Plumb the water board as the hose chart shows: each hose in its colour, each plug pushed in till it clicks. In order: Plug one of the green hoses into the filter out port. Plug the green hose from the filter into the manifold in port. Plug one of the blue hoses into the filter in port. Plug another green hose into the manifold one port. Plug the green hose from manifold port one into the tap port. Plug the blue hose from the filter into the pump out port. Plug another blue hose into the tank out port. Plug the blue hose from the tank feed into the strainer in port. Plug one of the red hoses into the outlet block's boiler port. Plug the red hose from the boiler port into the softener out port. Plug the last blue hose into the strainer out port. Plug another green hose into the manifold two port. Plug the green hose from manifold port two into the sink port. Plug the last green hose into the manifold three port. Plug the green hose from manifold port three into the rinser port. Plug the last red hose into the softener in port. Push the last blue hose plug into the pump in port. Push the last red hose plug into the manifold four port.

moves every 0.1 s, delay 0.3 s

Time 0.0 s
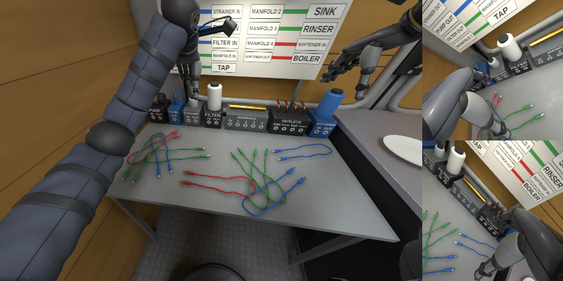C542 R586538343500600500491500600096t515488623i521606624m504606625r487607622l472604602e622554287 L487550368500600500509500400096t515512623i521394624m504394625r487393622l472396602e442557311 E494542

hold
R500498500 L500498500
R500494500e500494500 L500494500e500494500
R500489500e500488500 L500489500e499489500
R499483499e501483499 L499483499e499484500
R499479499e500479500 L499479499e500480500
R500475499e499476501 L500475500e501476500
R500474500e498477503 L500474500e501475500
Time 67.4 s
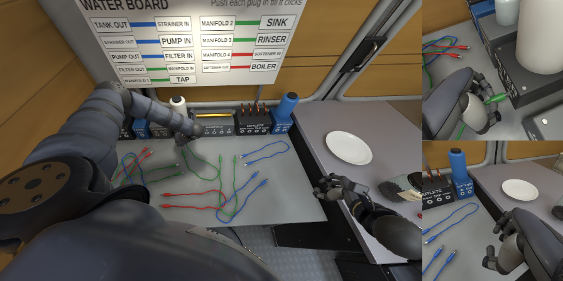C555 R593627289465587536572500569014t517526607i517567607m506544574r490540566l478539560e630566186 L463667371512590543599486502003t518467607i519442609m506455563r490457556l478458551e427569337 E525554

L500499507t501497498i501504498
L501500501t501501500i501499500
L501501494500499500500t501503500i500498500
L501501489499498500500i500498500
L501501491t500501500i499497500m500501503r500501502l500501502
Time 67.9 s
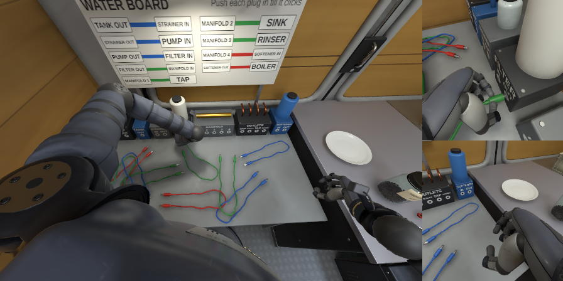C555 R593627289465586536572500569014t517526607i517567607m506544574r490540566l478539560e630566186 L463667374512585551599485502004t517467607i518442609m506455563r490457556l478458551e428570337 E525554

L500500496t500499500i500498499m500501506r500503503l501503503
L500500499m500500506r500502506l500502505
Lt500496500i500506500m500501508r500501508l500501507
Lt500495500i500505500m500501506
Li500505500
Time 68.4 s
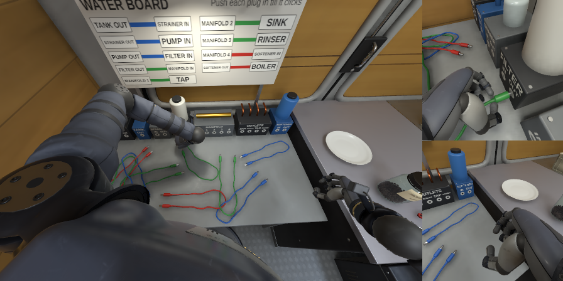C555 R593627289465586536572500569014t517526607i517567607m506544574r490540566l478539560e630566186 L464667370511586551599485504006t517469607i518438608m506456567r490460558l479461553e428571337 E525554

Li501506500
Lt500503499i500501499
Lt501494495i502508494m500500499r500500499l501500499
Lt502487492i503513490m500500497r500500497l501500497
Li502512493m500500497
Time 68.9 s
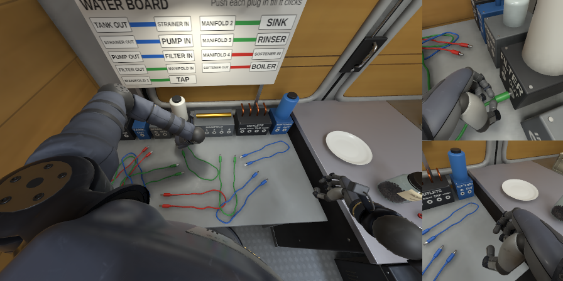C555 R593627289465586536572500569014t517526607i517567607m506544574r490540566l478539560e630566186 L464667370511586550599485504000t517465607i518444609m506457574r490460566l478461560e428571337 E525554

Lt501490496m500500497r500500497l501500497
Lt499501503i499499503m500500503r500500503l500500502
Lt499498502i499499503l500500503
Lt499497502
L500500502t500499499i500501499
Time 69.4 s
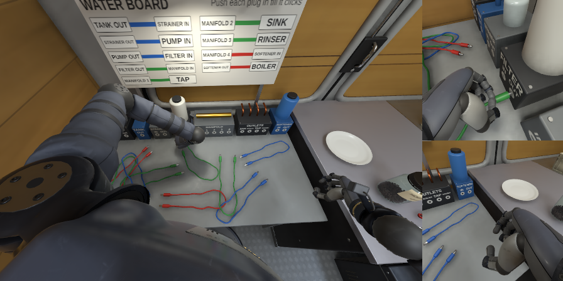C555 R593627289465587536572500569014t517526607i517567607m506544574r490540566l478539560e630566186 L464667370511586550599485504000t518461604i520450605m506457571r490460562l479461557e428571337 E525554

L500500505t502490494i502510494m500500498r500500498l500500499
L500500509t504483488i504517488m500500497r500500497l500500497
L500500511t503481487i504518487m500500497r500500497l501500497
L500500512t504480486i504518486m500500497r500500497l501499497
L500502509t504478484i505519484m500500497r500500497
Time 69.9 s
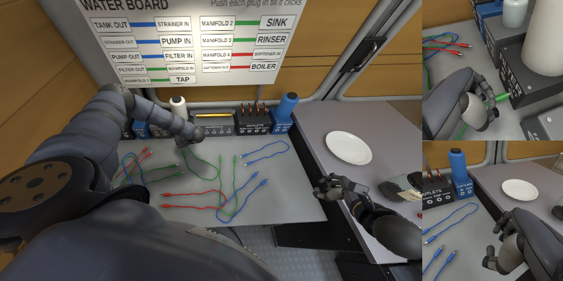C555 R593627289465586536572500569014t517526607i517567607m506544574r490540566l478539560e630566186 L464667371511586550599486504000t517459606i519449607m507457573r490460565l479461559e428570337 E525554

L500502503m500500497r500500497l500500498
L499503493m500500497r500500497l500500498
L499503486m500500497l500500498
L499503488m500500497r500499497l500499498
Lm500500497l500499498
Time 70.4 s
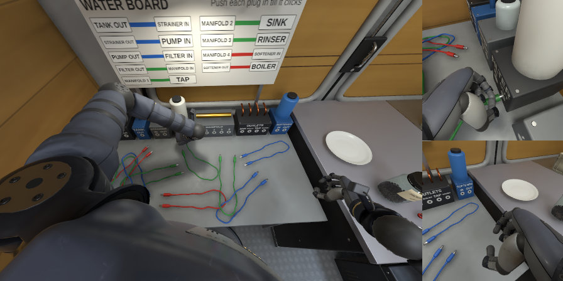C555 R593627289465586536572500569014t517526607i517567607m506544574r490540566l478539560e630566186 L464666375511586551599486504000t517459606i520450607m507457568r490460561l479460555e429570337 E525554

L500501499t504480486i504518486m500499498
Lt504478484i505519484r499499499l500499499
Lm500499499l500499499
Lm500499499r500498499
hold
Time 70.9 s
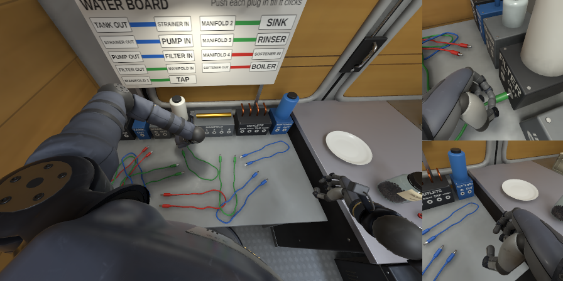C555 R593627289465586536572500569014t517526607i517567607m506544574r490540566l478539560e630566186 L464667371511586550599485504000t517459606i519450607m507455563r490458556l478458551e428571337 E525554

Lt503485489i503513490m500500502r500500502l500501501
Lt501498497i500500497m500500505r500502507l501501503
Lt501507500i499490500m500503508r500502505l501503506
Lt500508501i498489501m499501508r500502504l501502507
Li499492502r500501503
Lm500499503
Lm500500502r500500502
L500500499r500500502
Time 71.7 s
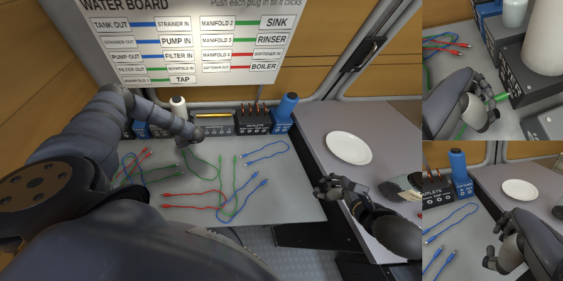C555 R593627289465587536572500569014t517526607i517567607m506544574r490540566l478539560e630566186 L464667371511586550599485504002t517465606i518440607m506457572r490460562l479461558e428571337 E525554

L500501497
L500501494r500499501
hold
hold
hold
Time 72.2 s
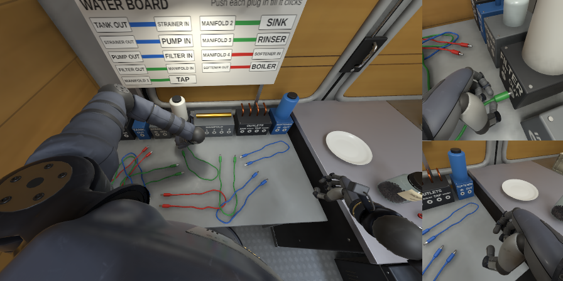C555 R593627289465587536572500569014t517526607i517567607m506544574r490540566l478539560e630566186 L464667369511586550599485504004t517467606i518439608m506457574r490460566l479461559e428571336 E525554

Lt500495500i500505500
hold
Li500505500
Li501505500
Li501505500
Lt501499500i501505500
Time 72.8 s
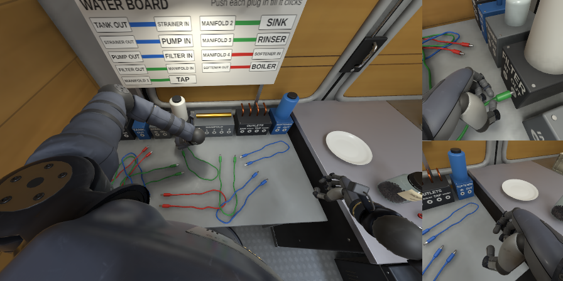C555 R593627289465587536572500569014t517526607i517567607m506544574r490540566l478539560e630566186 L464667369511586550599485504000t517463606i518443608m506457574r490460566l479461559e428571336 E525554

Lt501497500i500499500
Lt500496500i499498500
Lt500496500
Lt501495496i501507496m500500499r500500499
L499500504t502488491i503516490m500500497r500500497l500500498
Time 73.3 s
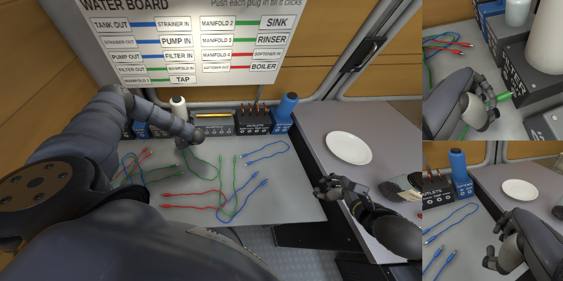C555 R593627289465586536572500569014t517526607i517567607m506544574r490540566l478539560e630566186 L464667369511586550599485504000t518461607i519447608m506457574r490460566l479461559e428571337 E525554

L499500511t503481485i505521484m500500497
L500499514t504480485i505520485m500500497r500500497l501500497
L501499514m500500497r500500497
L501502513t504480485m500500497r500500497l501499497
L500503507m500500497r500500497
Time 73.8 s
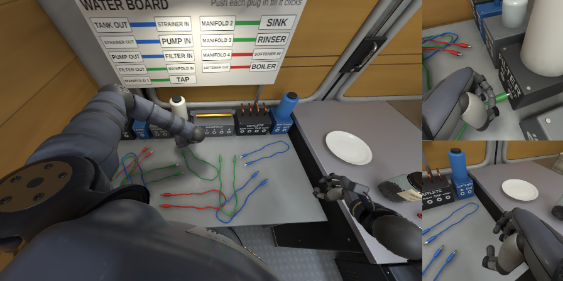C555 R593627289465586536572500569014t517526607i517567607m506544574r490540566l478539560e630566186 L464667373511586550599486504000t518458605i519449606m506457571r490460563l479461557e428571337 E525554

L499503498m500500497r500500497l500500498
L499504488m500500497l500500498
L499504484t504479484m500500497r499499498
Ll500499498
Li505520484m500499498r500499499
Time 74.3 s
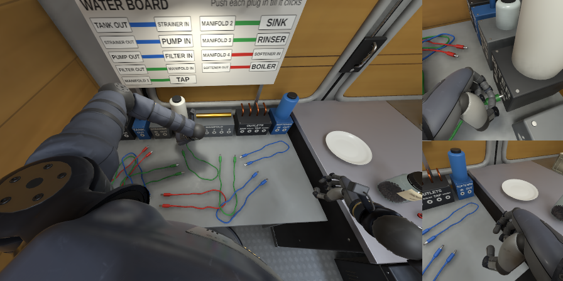C555 R593627289465586536572500569014t517526607i517567607m506544574r490540566l478539560e630566186 L464666374511585551599485504000t518459606i519449607m506457566r491460559l479460554e429570337 E525554

Lr500499499l500499499
L500501500m500499499r500499499
Lr500499499l500499499
Lr500499499
L500501500t503481486i504518486m500500501r500499500l500500501
Lt502491494i502507494m500502503r500502502l501502502
L500501500t500504499i499494499m500500506r500502505l501502505
Lt500509501i499489501m500501506r500502508l501502507
Lr500500507
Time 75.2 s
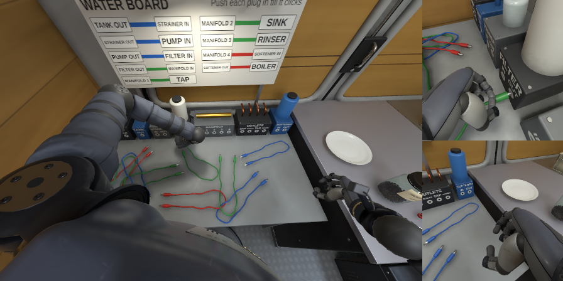C555 R593627289465586536572500569014t517526607i517567607m506544574r490540566l478539560e630566186 L464667371511586550599485504000t517459606i519449607m506456564r490458557l478459552e428571337 E525554

Li499494502m500500502
Lt500502500m500500505l500500501
Ll500500501
L500499498m500500502
L500498495i500501500m500499501
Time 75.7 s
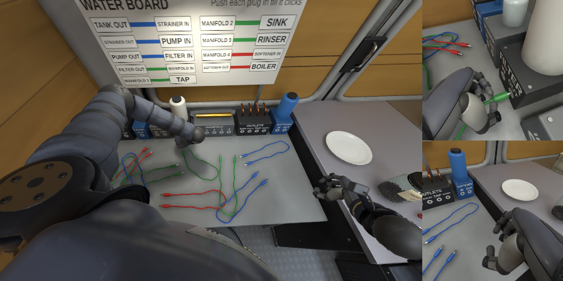C555 R593627289465587536572500569014t517526607i517567607m506544574r490540566l478539560e630566186 L464668370511586550599485504005t517467607i518438608m507457570r490460565l479461559e428571336 E525554

L500497495t500495500i501505500
hold
L500500500i500506500
Li500505500
Li501505499
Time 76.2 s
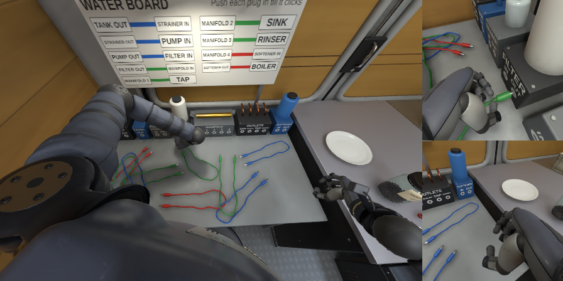C555 R593627289465587536572500569014t517526607i517567607m506544574r490540566l478539560e630566186 L464667369511586550599485504002t517465606i518441608m507456575r490459566l479461559e428571336 E525554

Lt500499500i501504499
Lt500498500
Lt500496500
Lt500496500
Lt500499499i500502499
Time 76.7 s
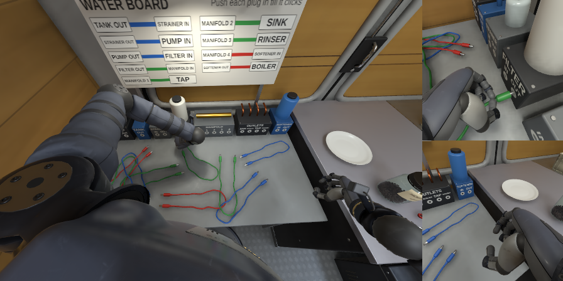C555 R593627289465587536572500569014t517526607i517567607m506544574r490540566l478539560e630566186 L464667369511586550599485504000t517462606i519448608m507456575r490459566l479461559e428571336 E525554

L500499505t501492494i501509494m500500497r500500499l500499498
L500499511t503484489i504516489r500500497l500500497
L500499515t504478484i504520484m500500497l501500497
L500499514m500500497r500500497l501499497
L500500511m500500497r500500497l501499498
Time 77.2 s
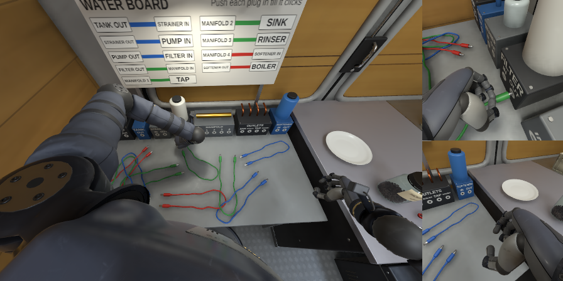C555 R593627289465586536572500569014t517526607i517567607m506544574r490540566l478539560e630566186 L464667371511586551599485504000t517459606i521450607m507456573r490459565l479461558e428571337 E525554

Lt505478484m500500497l500500498
L500501496m500500497r500500497l500500498
L499502486m500500497l500500498
L498502484m500500497r499499497l500499498
L499502491m500500497e501498501
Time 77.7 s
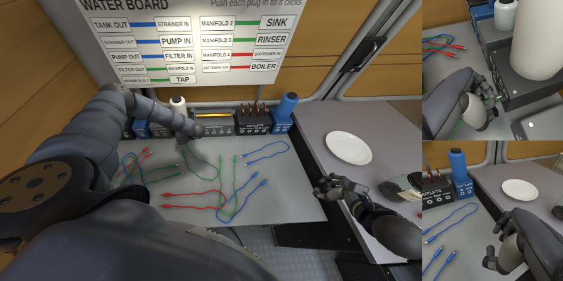C555 R593627289465586536572500569014t517526607i517567607m506544574r490540566l478539560e630566186 L464666376511586550599485504000t516459606i520450607m507456568r491460560l479460554e429570337 E525554

Lt505480486i504517486m500500497l500499499e502499501
Lm500499498r500499499l500499499
L500500500t505479485i504519485
Lr500499499
Lt505480485i504518485r500499499
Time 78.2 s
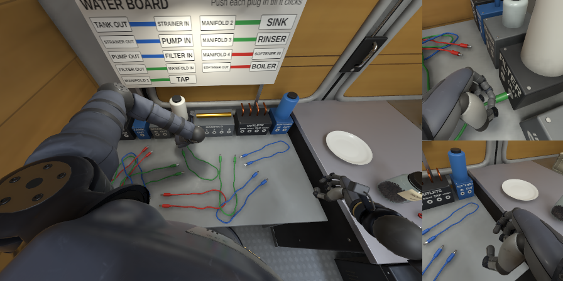C555 R593626289465586536572500569014t517526607i517567607m506544574r490540566l478539560e630566186 L464667371511586550599485504000t516459606i520450607m507456563r490459557l479459552e428570337 E525554

Lt505481486i504517486
Lm500500501r500499500
Lt505480486i504518486
hold
hold
Lt505481486i504517486
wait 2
Lt505480486i504518486
hold
Lt505481486i504517486
Lt505482487i504516487l500500501
Lt503489492i502509492m500501503r500501502l501501502
L500500499t502501498i500496498m500500505r500502506l501502505
Lt501509501i498489501m500501505r500502507l501502507
Lr500501503
Lt500507501m499500504r500500502l500500503
Li500498500r500500502
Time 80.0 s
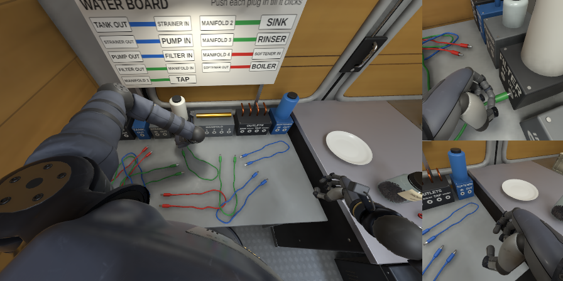C555 R593626289465587536572500569014t517526607i517567607m506544574r490540566l478539560e630566186 L464667370511586550599485504000t517461605i519445606m507456568r490459562l479461556e428570337 E525554

Lm500500502l500500501
Lm500500502r500500502
L499501497r500501501
L499502495t500496500i500505500m500500502
hold
L500500499t500496500i500505500
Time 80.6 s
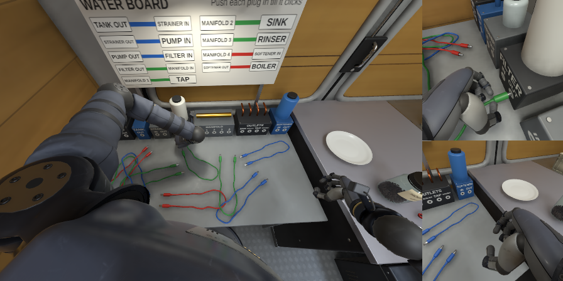C555 R593626289465586536572500569014t517526607i517567607m506544574r490540566l478539560e630566186 L464667370511586550599485504005t517467606i518438608m506456572r490459565l479461560e428570337 E525554

Li501505500
Li501505500
Lt500498500i501505499
Lt500498500
Lt500497501
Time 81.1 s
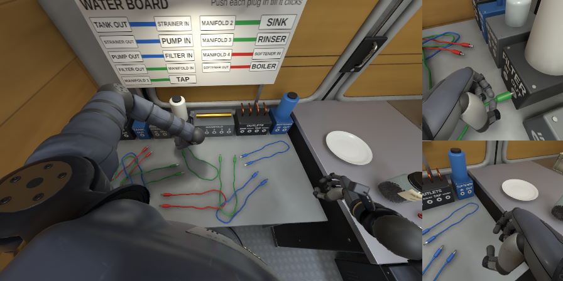C555 R593626289465587536572500569014t517526607i517567607m506544574r490540566l478539560e630566186 L464667369511586550599485504000t517463606i519444608m506456574r490460566l479461560e428571337 E525554

Lt500496500i500501500
Lt500495500
L500500503t501496497i501505497m500500499l500500499
L500499509t502489492i502512492m500500497r500499498l500500498
L500499515t504482487i504518486r500500497l501500497
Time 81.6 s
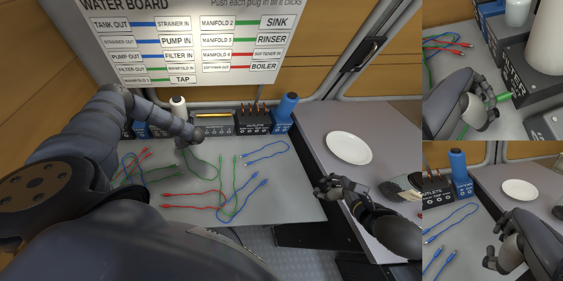C555 R593626289465586536572500569014t517526607i517567607m506544574r490540566l478539560e630566186 L464667369511586550599485504000t517460607i519448608m506456574r490460566l479461560e428571337 E525554

L500499516t503481487m500500497r500500497
L500500515t503483489i503516489m500500497r500500497l501499497
L500502509t504481487i504518487m500500497r500500497
L500503500t504479485i504519485m500500497r500500497l500500498
L499503488t505478484i505519484m500500497r500500497l500500498
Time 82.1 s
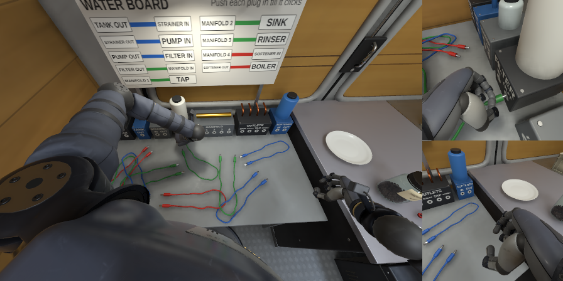C555 R593626289465586536572500569014t517526607i517567607m506544574r490540566l478539560e630566186 L464666375511586551599486504000t517459606i520450607m506456570r490460563l479461557e429570337 E525554

L498504481m500500497l500500498
L498503487m500500497r500499498l500499498
Lm500500497l500499498
Lm500499498r499499498
Lr499499499l500499499
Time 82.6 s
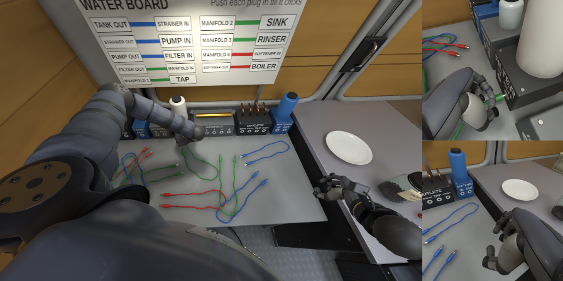C555 R593627289465586536572500569014t517526607i517567607m506544574r490540566l478539560e630566186 L464667371511586550599485504000t517459606i519450607m507456566r491460558l479460553e428570337 E525554

Lm500499499
Lt504480485i504518485r500498499
Lt504480486i504518486r500499500
Lt503488492i503510492m500500502r500501502l500501501
Lt501501499i499497498m500502507r500501504l500501503
Lt501508502i499489501m500501506r500502507l501502507
Lt501509502m500501508r500501504l501502507
L500500499
